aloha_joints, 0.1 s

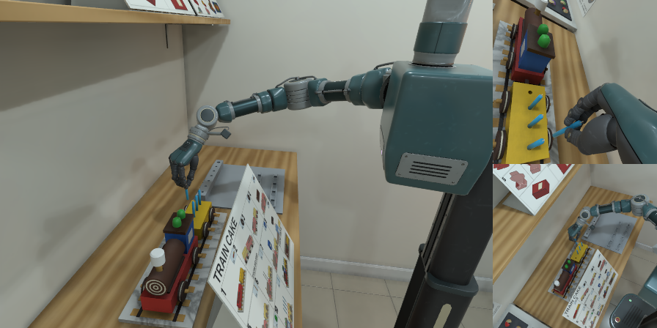R joints 76 32 -91 68 113 -47 -50, 639 -50 147, 2 6 -100, 32 95 6, 0, tips 15 40 124, 24 55 125, 7 55 125, -10 41 61, -21 40 56. Torso joints 801. Base. Camera 191 674 615, 29 -86 -43, -94 -33 3
[1.321, 0.567, -1.582, 1.179, 1.967, -0.821, -0.880, 0.00, 0.015, 0.040, 0.124, 0.024, 0.055, 0.125, 0.007, 0.055, 0.125, -0.010, 0.041, 0.061, -0.021, 0.040, 0.056, 0.801, 0.000, 0.000, 0.000]

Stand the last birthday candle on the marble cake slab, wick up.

[1.350, 0.545, -1.655, 1.324, 1.870, -0.719, -0.683, 0.00, 0.014, 0.042, 0.123, 0.024, 0.054, 0.125, 0.006, 0.054, 0.125, -0.010, 0.041, 0.061, -0.021, 0.040, 0.056, 0.802, 0.000, 0.000, 0.000]
